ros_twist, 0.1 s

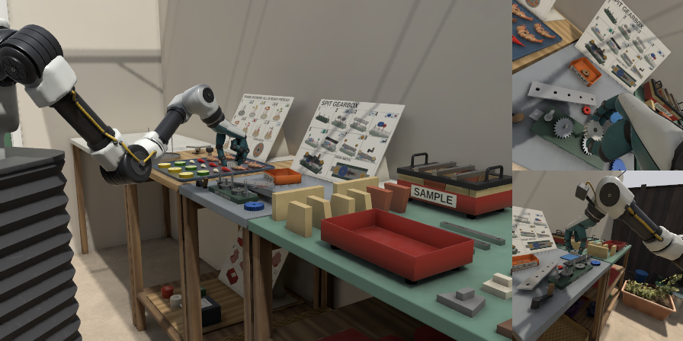R 562 -367 109, 1 0 -100, 80 -60 0, 29, tips 15 24 124, 24 68 125, 6 68 125, -10 42 56, -22 42 51. Base. Camera -782 -1010 386, 90 38 -20, 38 -92 -1

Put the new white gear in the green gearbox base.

twist: {linear: {x: 0.016, y: -0.006, z: -0.012}, angular: {x: 0.00, y: 0.00, z: 0.00}}
gripper: {position: 0.014}
thumb: {thumb_x: 0.000, thumb_y: 0.000, thumb_z: 0.000}
index: {index_x: 0.000, index_y: 0.000, index_z: 0.000}
middle: {middle_x: 0.000, middle_y: 0.000, middle_z: 0.000}
ring: {ring_x: 0.000, ring_y: 0.000, ring_z: 0.000}
little: {little_x: 0.000, little_y: 0.000, little_z: 0.000}
cmd_vel: {linear: {x: 0.005, y: -0.003}, angular: {z: 0.00}}
